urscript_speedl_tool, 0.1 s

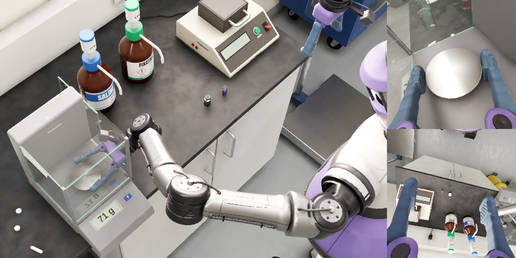R 336 1031 911, 0 100 0, -70 0 -71, 100. L -261 1431 745, -79 38 -49, -53 -2 85, 87. Camera 1541, 2 85 53, 100 -3 0

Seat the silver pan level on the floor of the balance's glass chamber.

speedl(in_tool([0.000, 0.000, 0.000, 0.00, 0.00, 0.00]), a=5) # right
rq_move(0) # right
speedl(in_tool([-0.020, -0.003, 0.015, -0.05, -0.02, -0.01]), a=5) # left
rq_move(57) # left
